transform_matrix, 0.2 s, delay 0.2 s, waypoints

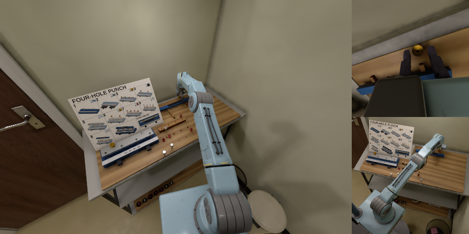R 850 -24 50, 39 9 -91, 20 -98 -1, 33. Head -12 45. Camera 20 168 642, 69 -14 -71, -20 -98 0
matrix: 0.897 0.199 0.395 0.850 0.179 -0.980 0.087 -0.024 0.404 -0.008 -0.915 0.050; gripper: 0.033
head: -0.203 0.785

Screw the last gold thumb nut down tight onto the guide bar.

matrix: 0.897 0.199 0.395 0.850 0.178 -0.980 0.088 -0.024 0.405 -0.008 -0.914 0.031
head: -0.202 0.786
